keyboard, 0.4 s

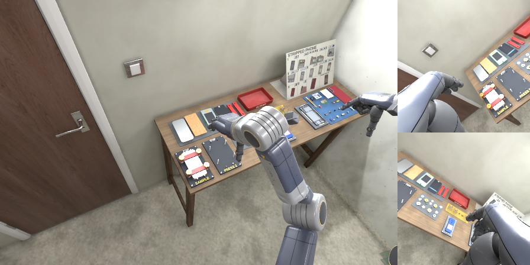R 545 558 488, 0 100 0, -35 0 94, 72, tips 15 -12 123, 15 105 124, 6 44 74, -10 40 66, -22 39 60. L 114 550 383, 0 100 0, 35 0 -93, 96, tips 15 12 123, 21 -106 124, 4 -106 125, -13 -107 122, -28 -104 102. Base. Camera 1919, 3 80 60, 100 -4 0

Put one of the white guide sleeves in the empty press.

R> a1 f1 w2 x1 L> a1 f1 w2 B 61 -7 0.9
